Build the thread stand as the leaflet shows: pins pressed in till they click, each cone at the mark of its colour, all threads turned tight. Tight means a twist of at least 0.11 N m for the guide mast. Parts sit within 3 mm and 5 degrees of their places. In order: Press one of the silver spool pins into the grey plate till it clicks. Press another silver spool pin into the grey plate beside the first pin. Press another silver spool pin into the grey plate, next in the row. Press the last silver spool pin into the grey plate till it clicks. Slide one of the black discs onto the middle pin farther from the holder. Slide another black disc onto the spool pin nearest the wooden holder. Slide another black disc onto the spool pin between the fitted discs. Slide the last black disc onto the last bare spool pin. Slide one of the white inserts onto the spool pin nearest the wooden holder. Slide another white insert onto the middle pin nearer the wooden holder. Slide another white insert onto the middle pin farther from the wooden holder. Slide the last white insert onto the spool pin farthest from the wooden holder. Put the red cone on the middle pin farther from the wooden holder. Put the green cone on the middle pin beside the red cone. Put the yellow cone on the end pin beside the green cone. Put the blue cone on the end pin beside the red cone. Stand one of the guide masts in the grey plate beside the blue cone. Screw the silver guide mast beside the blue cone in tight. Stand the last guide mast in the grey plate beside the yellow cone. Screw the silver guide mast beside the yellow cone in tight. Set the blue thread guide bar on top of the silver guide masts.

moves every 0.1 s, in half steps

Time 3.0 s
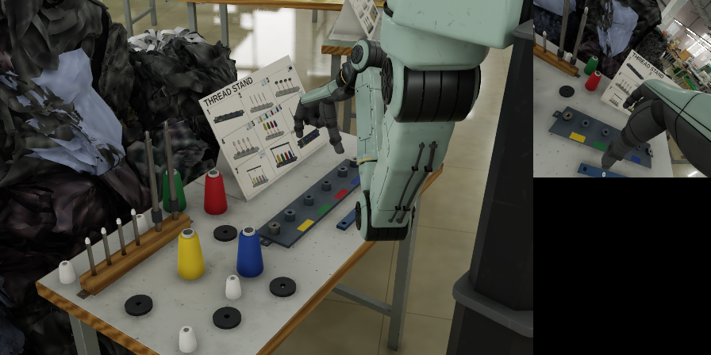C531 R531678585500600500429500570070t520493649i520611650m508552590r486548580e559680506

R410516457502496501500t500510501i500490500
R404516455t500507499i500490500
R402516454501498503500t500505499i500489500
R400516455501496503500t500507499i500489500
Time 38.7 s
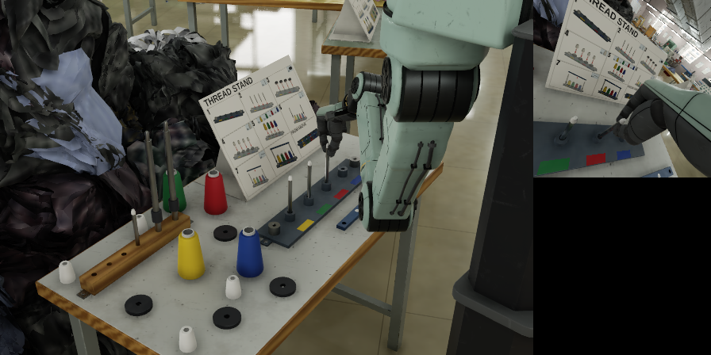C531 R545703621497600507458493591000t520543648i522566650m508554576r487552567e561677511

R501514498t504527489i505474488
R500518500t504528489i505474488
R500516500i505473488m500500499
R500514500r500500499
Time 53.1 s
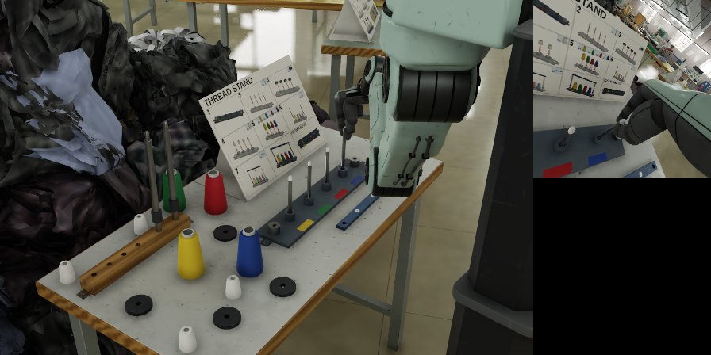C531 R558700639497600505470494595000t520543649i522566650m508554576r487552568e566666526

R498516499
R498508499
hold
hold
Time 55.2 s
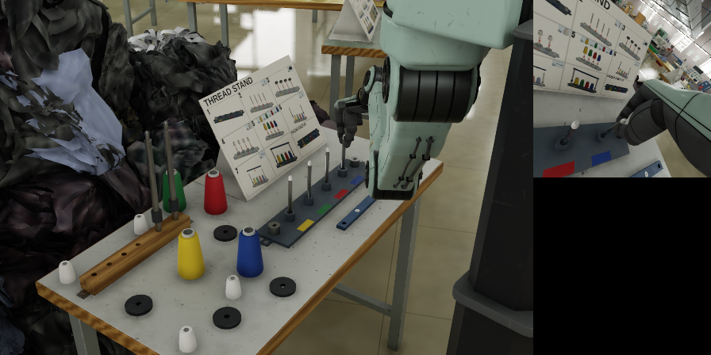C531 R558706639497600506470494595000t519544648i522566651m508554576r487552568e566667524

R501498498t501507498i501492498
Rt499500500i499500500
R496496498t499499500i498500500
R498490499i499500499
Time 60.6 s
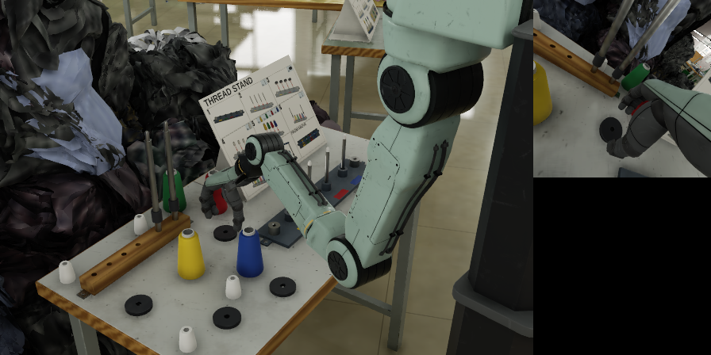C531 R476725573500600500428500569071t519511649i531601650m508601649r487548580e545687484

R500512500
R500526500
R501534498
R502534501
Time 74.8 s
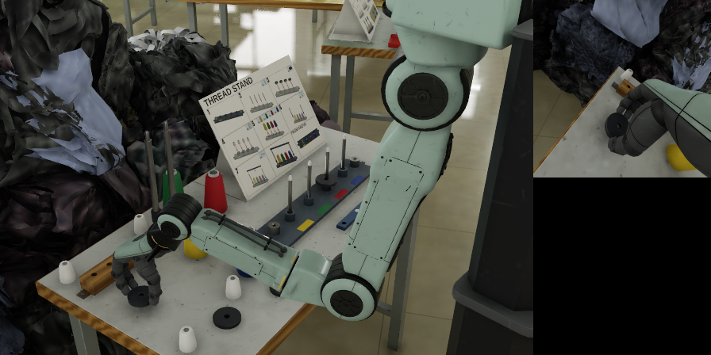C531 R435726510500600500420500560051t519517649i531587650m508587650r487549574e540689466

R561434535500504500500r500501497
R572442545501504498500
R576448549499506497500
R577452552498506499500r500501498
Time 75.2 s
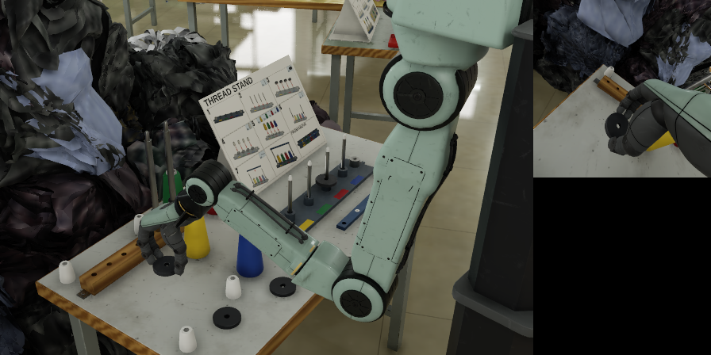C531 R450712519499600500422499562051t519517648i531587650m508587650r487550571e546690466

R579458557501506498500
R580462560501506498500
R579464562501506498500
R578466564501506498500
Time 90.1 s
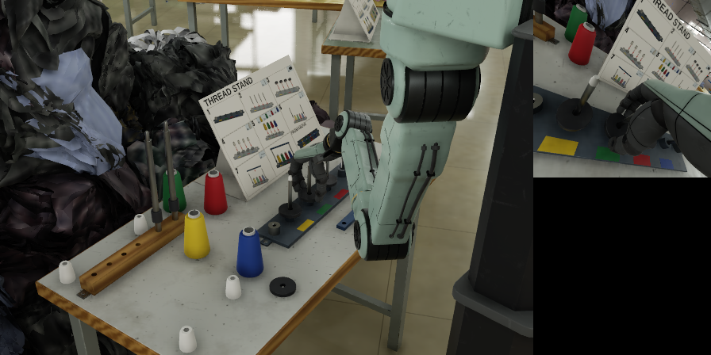C531 R531724603499600502439498579052t519517649i531588650m508588650r487550571e558684497

R500494500
R500490500t500499500i500501500m500501500
R500480500i500501500m500501500
R500464500t500496500i500503500m500503500
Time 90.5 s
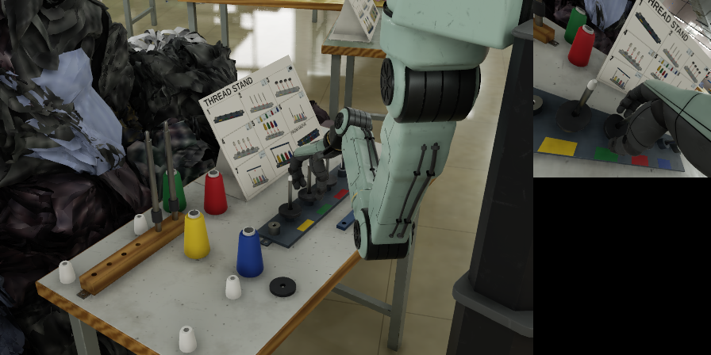C531 R531722603499600502439498579055t519516649i531589650m508589650r487550571e558684497

R500438500t500494500i500509500m500509500r500499504
R501416498500502500500t501493500i500511500m500511500r500499506
R498406490500508500500t501497500r500499506
R492406479498514499500r500499505
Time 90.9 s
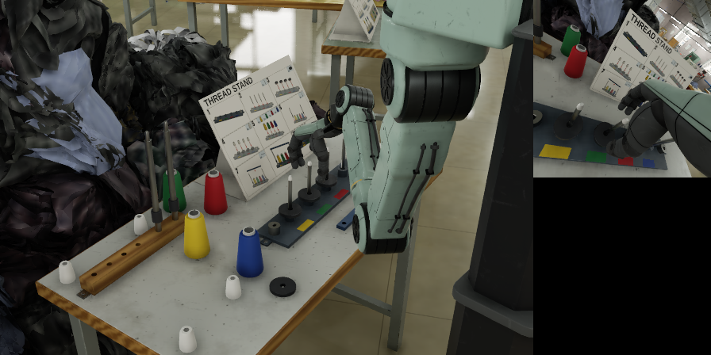C531 R531705602499600503441497581072t519509649i531600650m508600650r487549576e557683500

R486420454497522501500t500502500
R479438428497528501500
R475464413498532499500
R475484408498536499500
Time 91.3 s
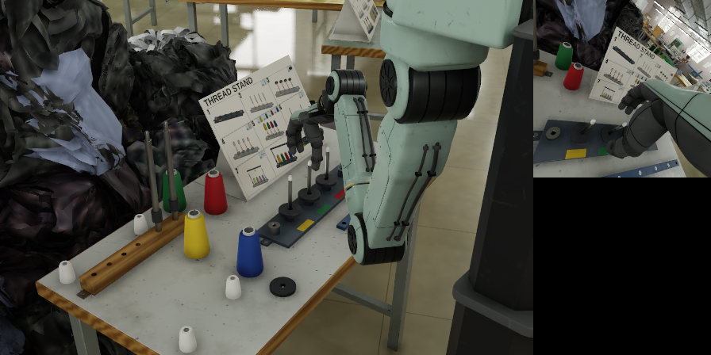C531 R527691589499600503459497591071t519511649i531601650m508601650r487548579e554685493

R477502409497536501500
R477512414496536500500r500500501
R478518416496536498500
R480522420498536499500
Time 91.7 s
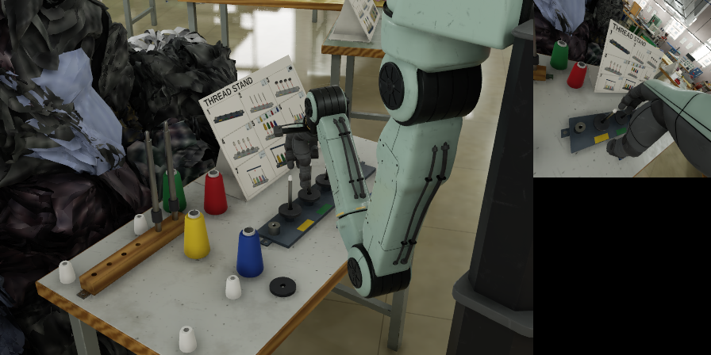C531 R522693570499600502486498599071t519511649i531601650m508601650r487548580e553690476

R479528422498538499500
R480532424497538501500
R481536427497536501500
R483538428498534499500
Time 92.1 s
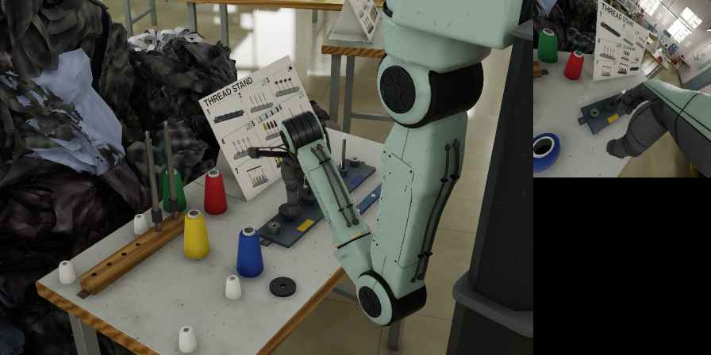C531 R518698555499600502512498599071t519511649i531601650m508601650r487548580e557691462

R482542425496534498500
R482548425496536500500
R483556423497536501500
R481560423497534501500
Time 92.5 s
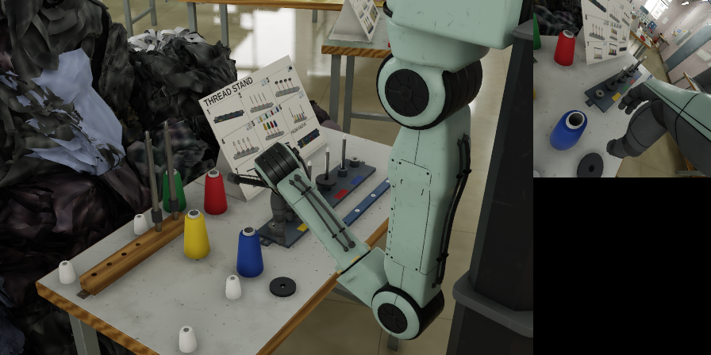C531 R514709536500600502541499591071t519511649i531601650m508601650r487548580e563691455

R482564425496530500500
R485564433496524500500
R491554454497516501500
R495538473497510501500
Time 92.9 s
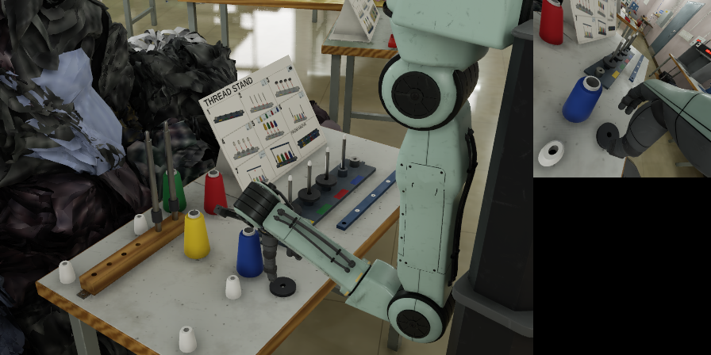C531 R511722522500600502558499582071t519511649i531601650m508601650r487548580e568691454

R497520488
hold
R500502500498500499500
hold
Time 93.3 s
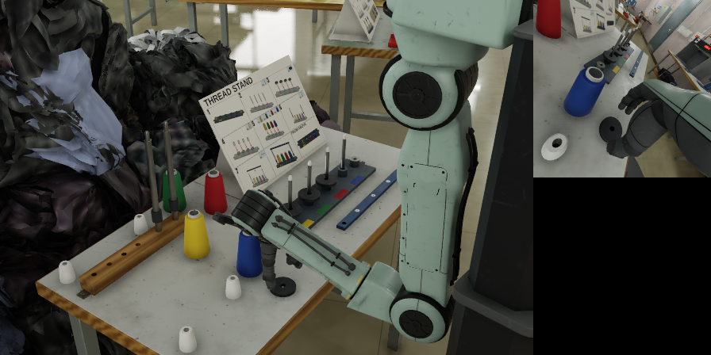C531 R511725521500600500560500580071t519511649i531601650m508601650r487548580e568691454

R500502500
R499512502
R499524502
R500532500
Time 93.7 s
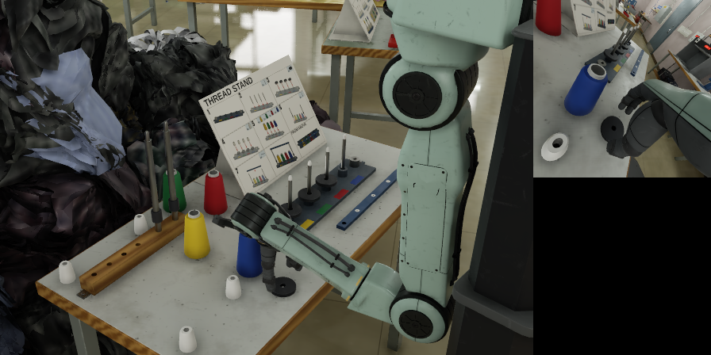C531 R511728521500600500560500580071t519511649i531601650m508601650r487548580e569691453

R500536500
R500528500
R500518500
hold
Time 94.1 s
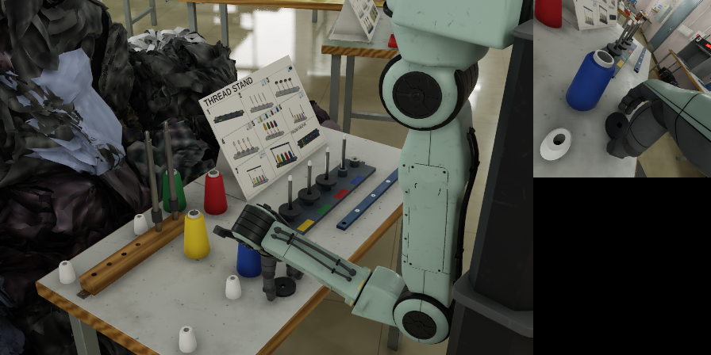C531 R511733521500600500560500580071t519511649i531601650m508601650r487548580e570691453

hold
hold
Rt500503500i500498500m500497500
Rt500505500i500496500m500495500
hold
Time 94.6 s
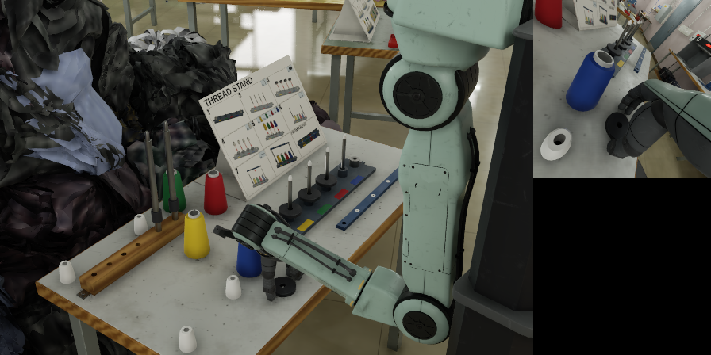C531 R511733521500600500560500580069t519512649i531600650m508599650r487548580e570691453

Ri500496500m500495500
Ri500496500m500495500
Ri500496500m500495500
Rt501505500i500495500m500495500
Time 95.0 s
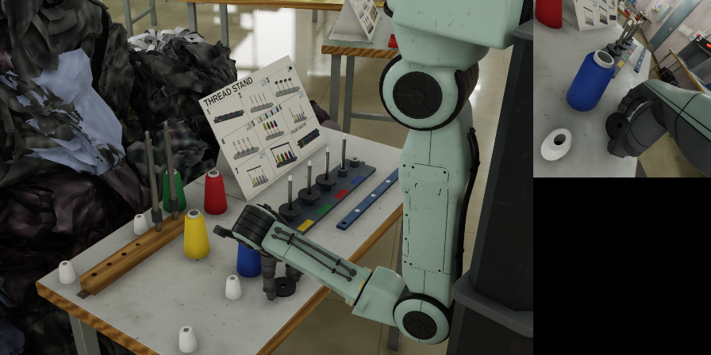C531 R511733521500600500560500580064t519513649i531598650m508593650r487548580e570691453

Rm500495500
Rt501505500m500495500
Rt501505500i500495500m500495500
Rm500495500
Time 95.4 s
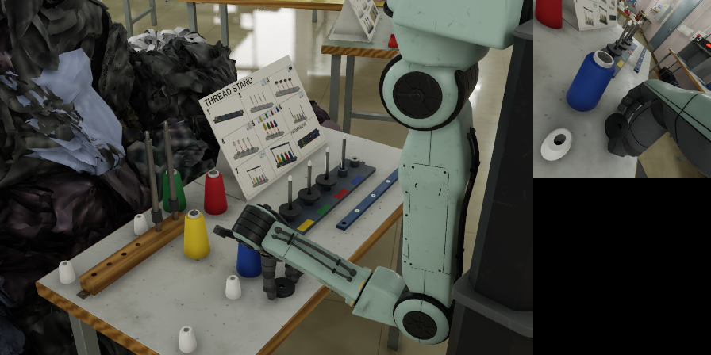C531 R511733521500600501560500580058t519515649i531597650m508587650r487548580e570691453

Rt500505500i500495500m500495500
Rt500501500i500495500m500501500
Ri500494500
hold
Ri500494500
Ri500494499
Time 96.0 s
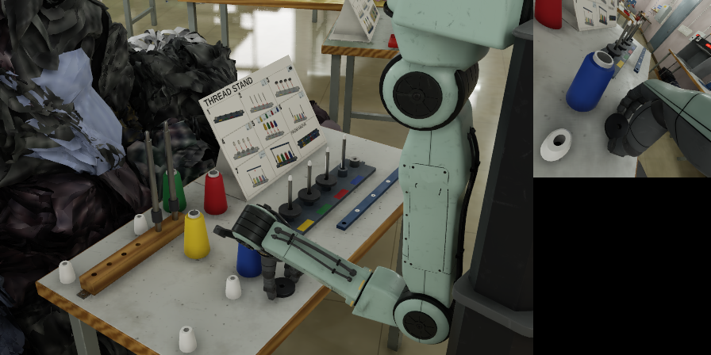C531 R511733521500600501560499580057t519514649i531593651m508587650r487548580e570691453

Ri500493499
Ri500494500
Ri500495500
Rt501505500i499500500m500499500r500500499
Rt501508499i499499499m500497499r500500497
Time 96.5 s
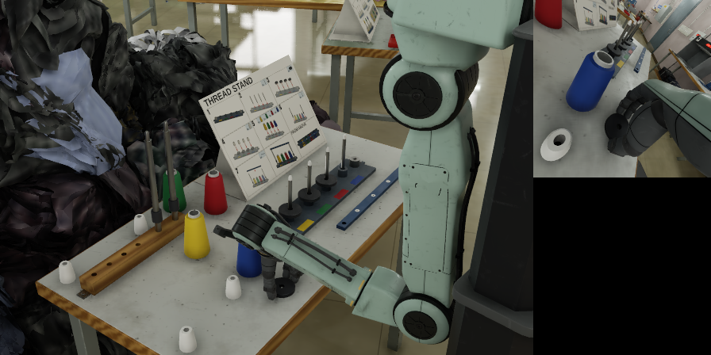C531 R511733521500600501560500580054t519515649i531587650m508587650r487548580e570691453

R501498498r500500496
R502484501t501508500i500497500r500500496
R506464512500496500500t500506500i500496500m500497500r500500496
R515444529500492500500
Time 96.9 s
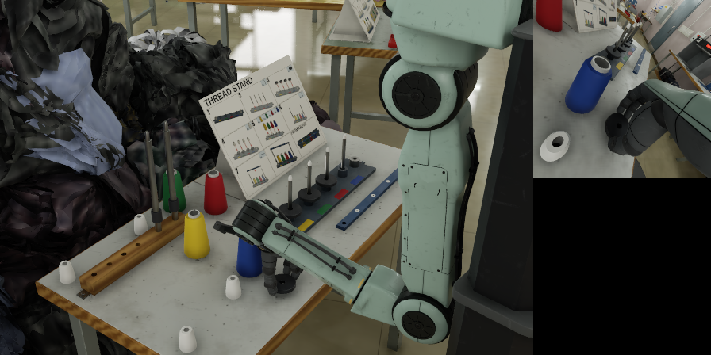C531 R511729522500600500558500581051t519517649i531588650m508587650r487548575e570691453

R526438548500488500500r500501497
R535442565500484500500
R538448578501482498500
R540452583501480498500m500497499r500501498
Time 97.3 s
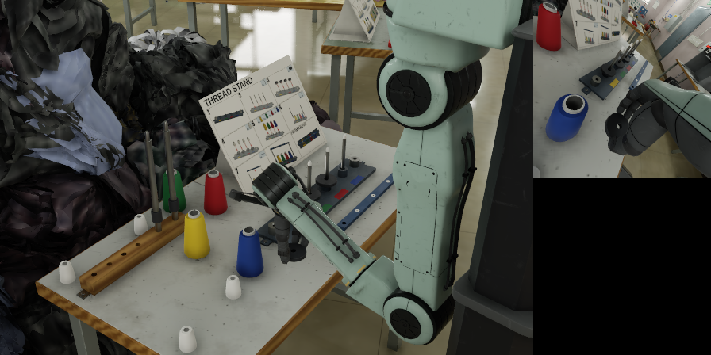C531 R518717536500600499549501587051t519517649i531587650m508587650r487549572e566691453

R541456586503476499500
R540460588503476499500
R540464588503474499500
R541466590503474499500
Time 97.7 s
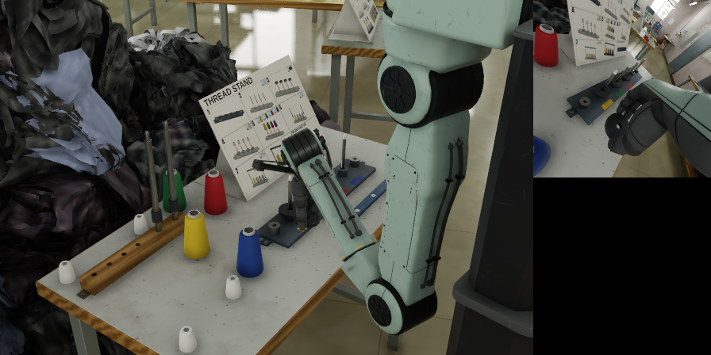C531 R527708555500600499531501595051t519517649i531587650m508587650r487550570e559692460

R541468592503472499500
R538468593503472499500
R538472593502472501500
R538472593502472501500
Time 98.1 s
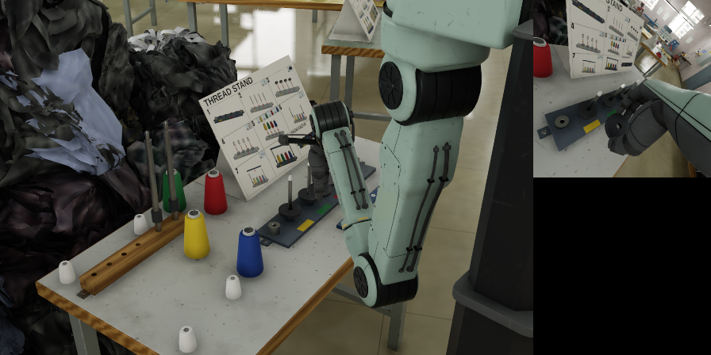C531 R535702572500600499513501599051t519517649i531587650m508587650r487550570e555690475

R537474595503472499500
R534476596503472499500
R534478596502472501500
R534478596502472501500
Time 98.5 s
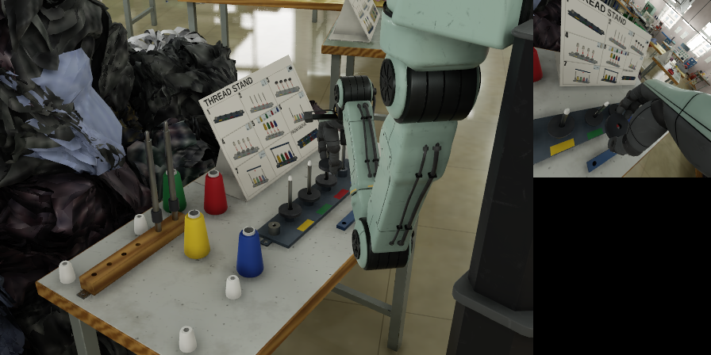C531 R543696593500600499491501600051t519517649i531587650m508587650r487550570e557685495

R534480596502474501500
R533484598502476501500
R531488599502478501500
R531490599502480501500
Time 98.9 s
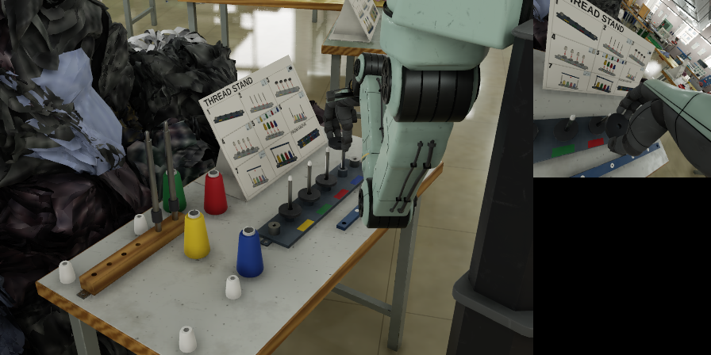C531 R551692615500600499472501596051t519517649i531587650m508587650r487550570e562675515

R528496595502482501500
R524506589504484502500
R518514570504488502500
R509520542503494499500
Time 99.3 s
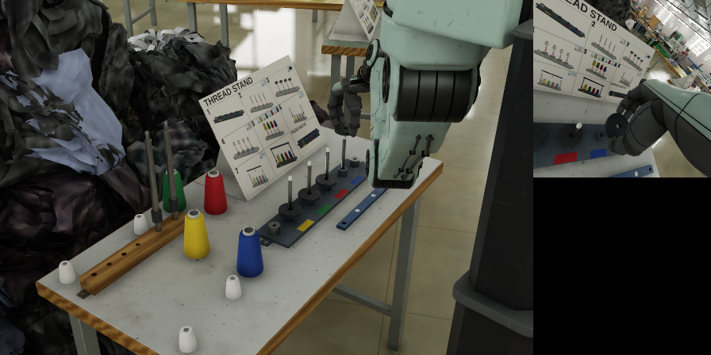C531 R557693636499600499458500591051t519517649i531587650m508587650r487550570e567662530

R501518521503498499500
R497510505
Rt499506499
hold
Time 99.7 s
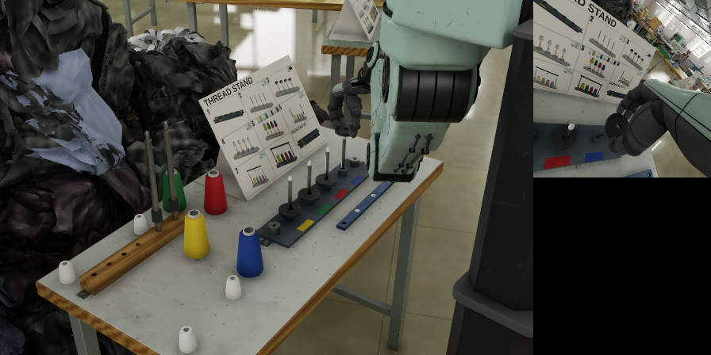C531 R558695639500600500457500590051t519517649i531587650m508587650r487550570e567661531

hold
hold
R497508501504500502500
R496518503505500503500
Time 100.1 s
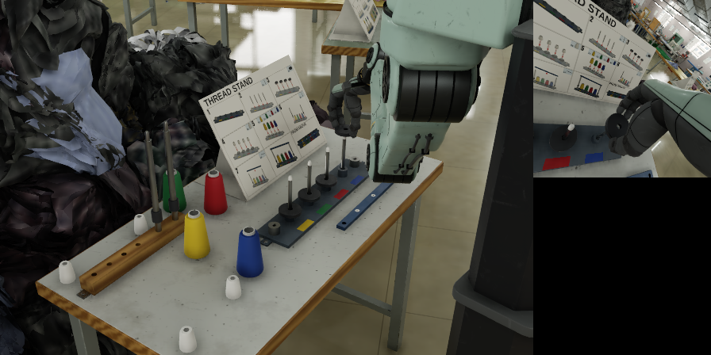C531 R557696639499600501457498590051t518517648i531587650m508587650r487550570e567662530

R497526501504500502500
R500532500
R500548500
R500564500
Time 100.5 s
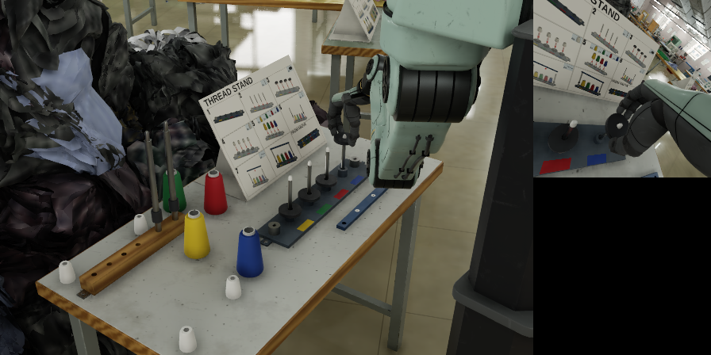C531 R557704639498600503457497590051t518517648i531587650m508587650r487550570e567663529

R499574497
R499576497
R500566500
R500550500
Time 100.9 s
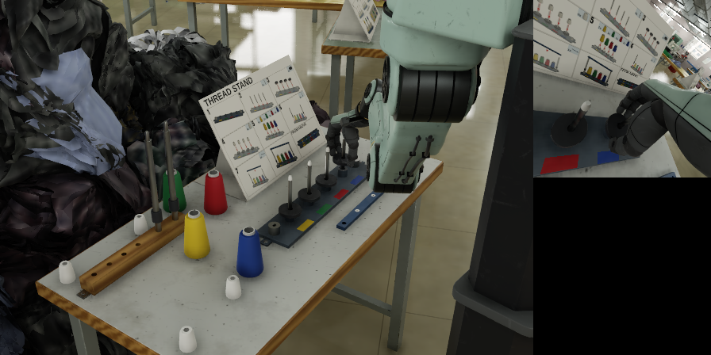C531 R557720639498600502457497590051t518517648i531587650m508587650r487550570e567665527

R500532500
R500518500
R500506500t501506500
hold
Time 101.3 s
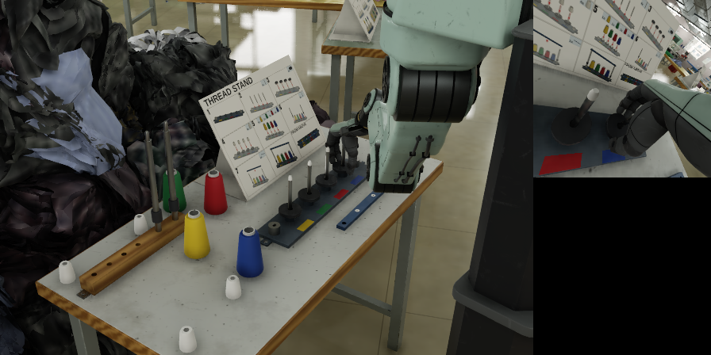C531 R557725639498600503457497590051t518517648i531587650m508587650r487550570e567665527

hold
Rt501505500i500498500
R500496500t500502500i500499500m500499500
R500494500t500499500i500501500m500501500
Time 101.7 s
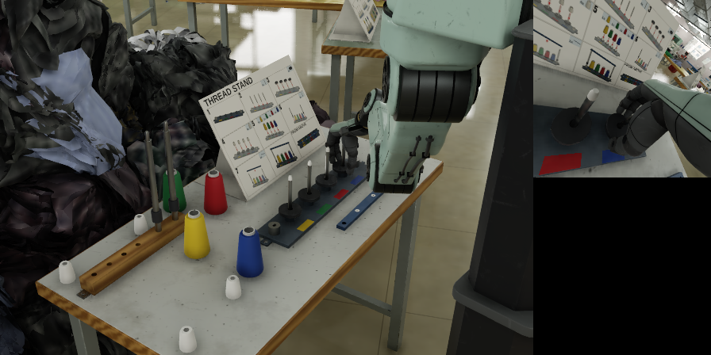C531 R557724639498600503457497590052t519516649i531587650m508587650r487550570e567665527

R500492500
R500480500t500499500i500501500m500501500
R500464500t500499500i500501500m500501500
R498440499t500497500i500507500m500507500r500499504
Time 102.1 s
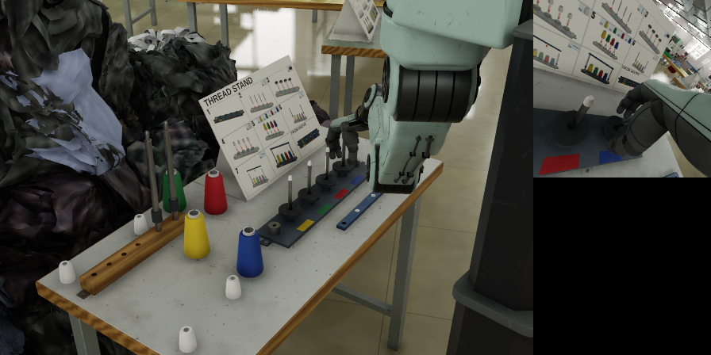C531 R557720639498600503457496590054t519515649i531588650m508588650r487550570e567665527

R499420497t501494500i500510500m500511500r500499506
R495414491t501493500i500511500m500511500r500499507
R486422482498498499500t501496500r500499505
R468438460498496499500t500499500
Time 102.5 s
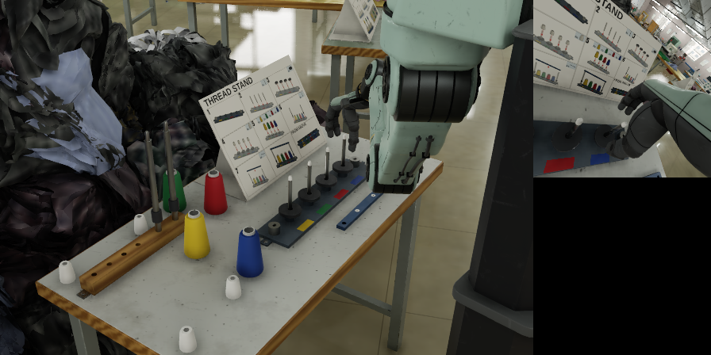C531 R556702637499600503457496590073t519508649i531600650m508600650r487549578e566665527

R450454437t500502500r500500502
R441470419498496499500t500503500
R439480414497494501500t500502500
R437488413497494501500
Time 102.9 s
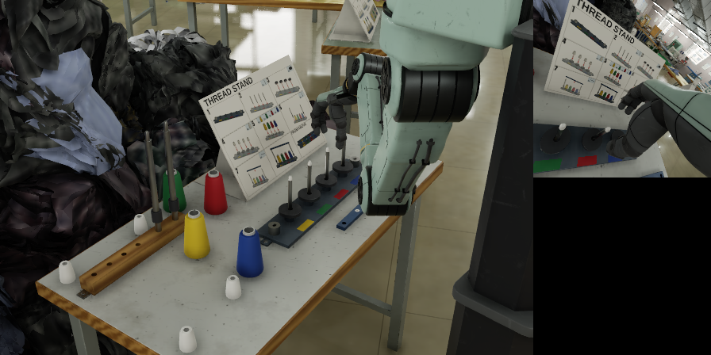C531 R544694621499600504454496589071t520511649i531601650m508601650r487549580e561674516

R437494413497494501500
R438498411496494500500
R439500409496494500500
R440502407498494499500
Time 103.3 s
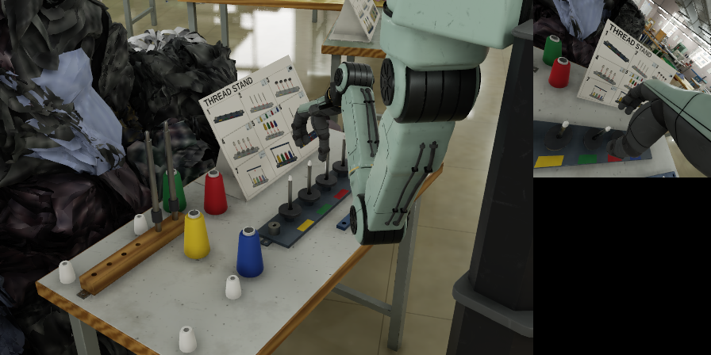C531 R531693602499600503451497587071t519511649i531601650m508601650r487549580e556681503

R440506407498492499500
R441506410497492501500
R442508408496492500500
R442508408496492500500
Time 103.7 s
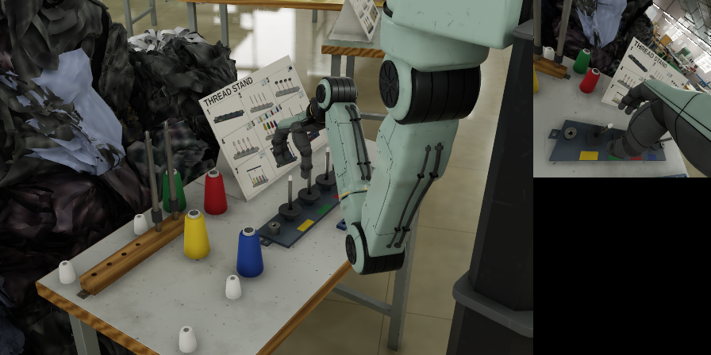C531 R518694582499600503446497584071t519511649i531601650m508601650r487549580e553687489

R442508408497492501500
R444510407497492501500
R444512407497492501500
R444512407498494499500
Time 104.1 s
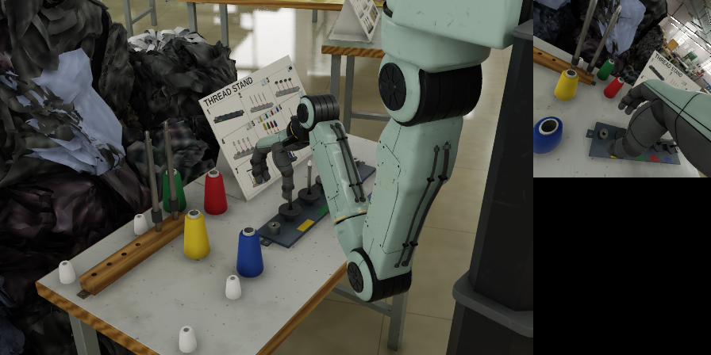C531 R505696562499600502442498581071t520511649i531601650m508601650r487549580e553690475

R446512408498494499500
R447512406497492501500
R447514406497492501500
R449516407497492501500
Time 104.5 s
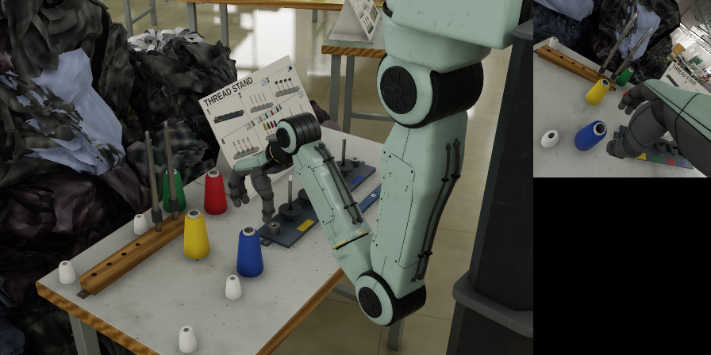C531 R494698541500600502438498578071t519511649i531601650m508601650r487549580e557691462

R449516407497492501500
R449516407497492501500
R449518407497492501500
R451518408497494501500
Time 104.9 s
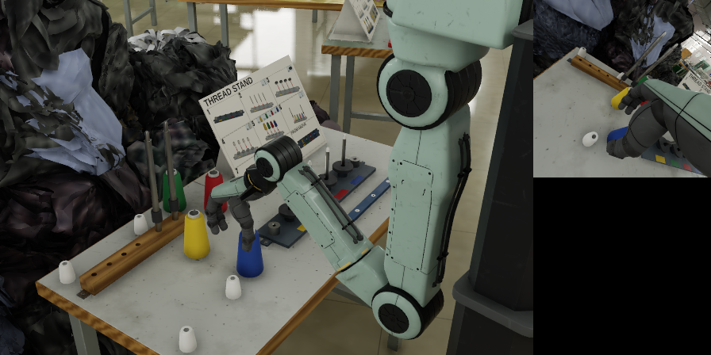C531 R482702521500600501434499575071t519511649i531601650m508601650r487549580e563691456

R451520408497494501500
R451522406497494501500
R453526407497494501500
R455530408497494501500
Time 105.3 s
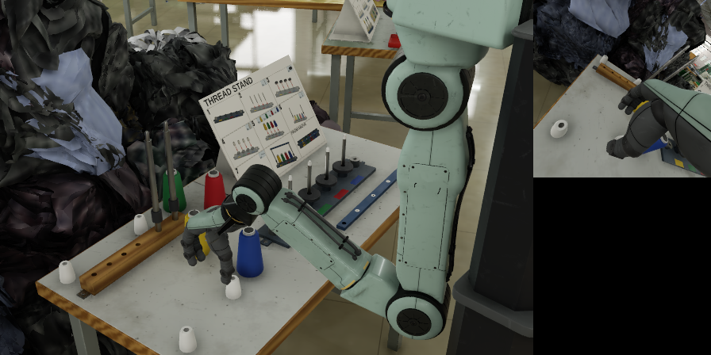C531 R472707500500600501431499572071t519511649i531601650m508601650r487549580e567691456

R454532410497494501500
R460538417
R465542428497496501500
R478540452
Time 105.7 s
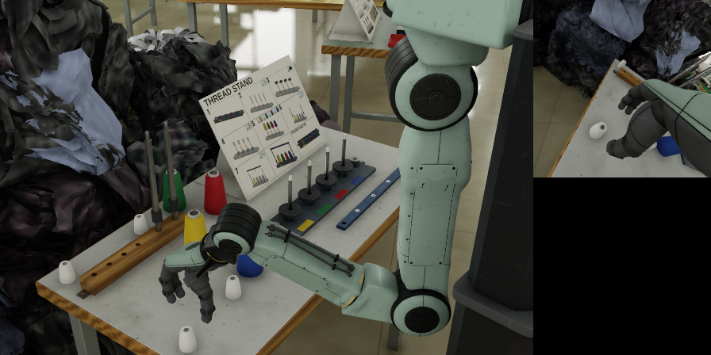C531 R463715482500600501429500570071t519511649i531601650m508601650r487549580e567691458

R490532475
R497518492
hold
hold
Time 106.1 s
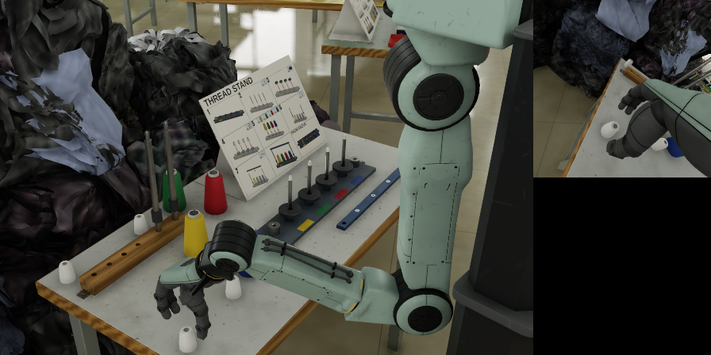C531 R462719478500600500428500570071t519511649i531601650m508601650r487549580e568691458

R499510502t500502500i500499500m500498500
R499522502t500505500i500495500m500495500
R500534500t500508500i500492500m500491500
R500542500t500510500i500490500m500495500
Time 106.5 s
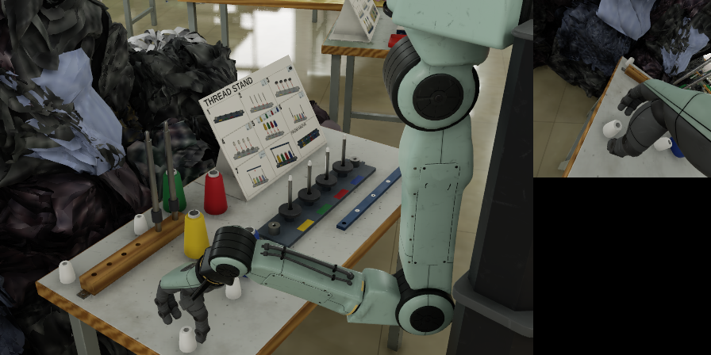C531 R462724479500600500428500570062t520515649i531596650m508596650r487549580e569691458

R498540499t500504500i500495500m500495500
R500532500t500503500i500497500m500496500
R500522500t500499500i500498500m500498500
R500514500t500505499i499496499m500498499r500500498
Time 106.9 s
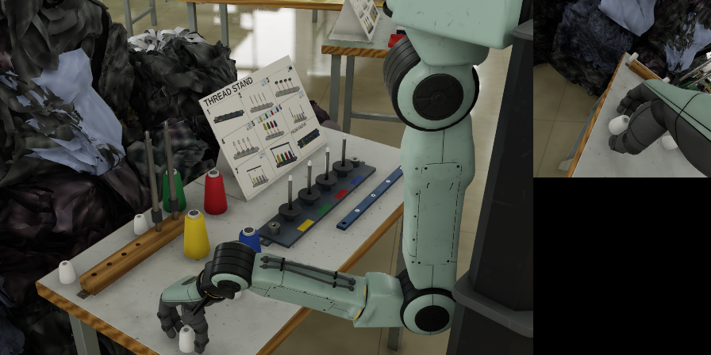C531 R461731479500600500428500570051t520520649i531590650m508590650r487549580e571691458

Rt500502500i500499500r499500500
Rt500502500i500499500m500498500
Rt500499500i500501500m500500501r500500501
Ri500501500
Rt500501500i500498500m500499500
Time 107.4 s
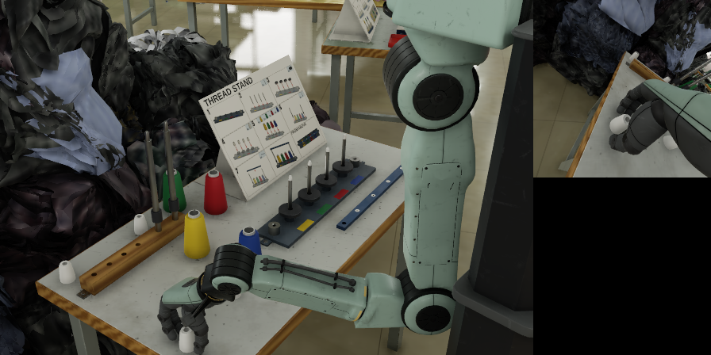C531 R461732479500600500428500570048t520522648i531589650m508589650r487549580e571691458

Rt500505500i500495500m500495500
Ri500495500m500494500
Rt500504500i500495500m500495500
Rt500503500i500495500m500494500
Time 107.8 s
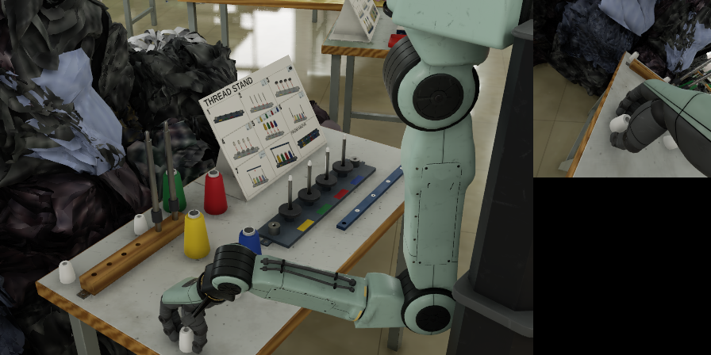C531 R461732479500600500428500570036t520527648i531583650m508583650r487549580e571691458

Rt500503500i500495500m500494500
Rt500503500i500495500m500494500
Rt499504500i500495500m500494500
Rt499504500i500495500m500494500
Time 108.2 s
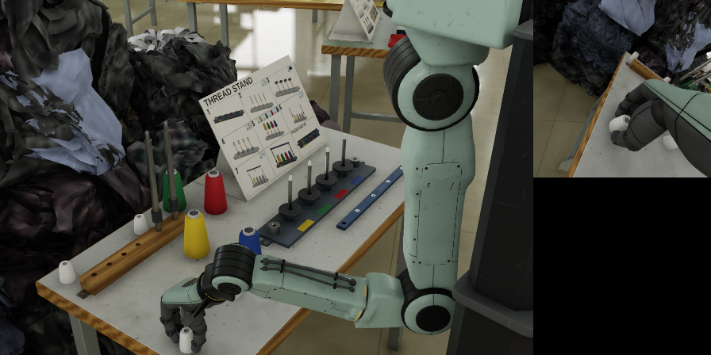C531 R461732479500600500428500570027t520531649i531577650m508576650r487549580e571691458

Rt500499500i500495500m500497500
Rt500503500i500499500m500498499
Rt501508498i499498499m500497498r500500498
Rt501513497i499497498m500496497r500500496
